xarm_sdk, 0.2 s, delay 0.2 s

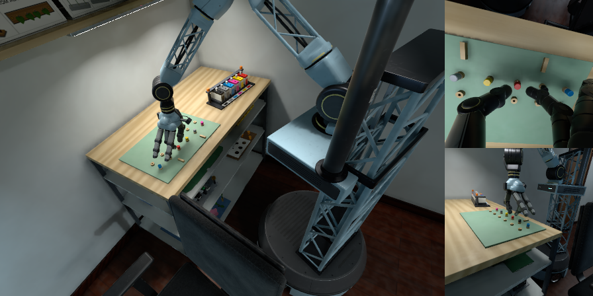R 564 423 880, -3 6 -100, -48 88 6, 27, tips 0 -26 176, 30 122 159, 0 24 178, -30 124 157. Base. Camera -237 684 1606, 60 -38 -70, -61 -79 -9
arm.set_servo_cartesian([564.3, 423.0, 880.1, 176.3, -0.1, -151.4])
arm.set_gripper_position(151)
arm.move_thumb(0.0, -26.1, 175.6)
arm.move_index(30.3, 122.3, 159.1)
arm.move_middle(0.0, 24.3, 178.1)
arm.move_ring(-30.3, 124.0, 157.4)
base.move(0.0, 0.0, 0.0)

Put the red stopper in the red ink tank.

arm.set_servo_cartesian([565.3, 422.3, 872.7, 176.3, 0.0, -151.4])
arm.set_gripper_position(152)
arm.move_thumb(0.0, -26.3, 175.6)
arm.move_index(30.3, 125.0, 156.5)
arm.move_middle(0.0, 23.4, 178.0)
arm.move_ring(-30.3, 124.3, 157.0)
